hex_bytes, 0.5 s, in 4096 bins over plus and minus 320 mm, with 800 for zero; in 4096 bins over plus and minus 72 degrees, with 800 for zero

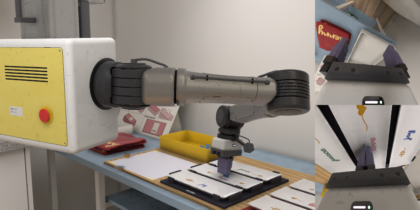R 209 430 1240, -12 99 -10, -76 -16 -63, 0. L -444 239 1647, 0 100 0, -85 0 53, 94. Base. Camera 475, 0 17 99, 100 1 0

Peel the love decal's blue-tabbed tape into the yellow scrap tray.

7FE7E87F88298077F3FFC800800800800800800000800800800
